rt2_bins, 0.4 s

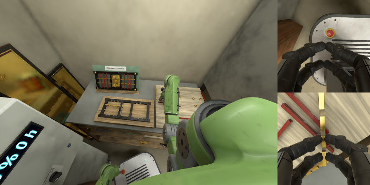R 441 -406 839, 9 -7 -99, -32 94 -10, 1, tips 18 -9 146, 18 8 146, -18 9 146, -18 -8 146. L 159 157 492, 0 0 -100, 0 -100 0, 0, tips 18 9 146, 18 -4 146, -18 -6 146, -18 7 146. Base. Head -22 50. Camera 102 -30 1498, 59 -24 -77, -38 -92 0

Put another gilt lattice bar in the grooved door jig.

0 141 202 128 118 127 184 255 128 128 128 128 128 128 128 128 128 128 128 128 128 128 128 128 128 128 255 128 128 128 128 128 128 128 128 128 128 128 128 128 128 128 128 128
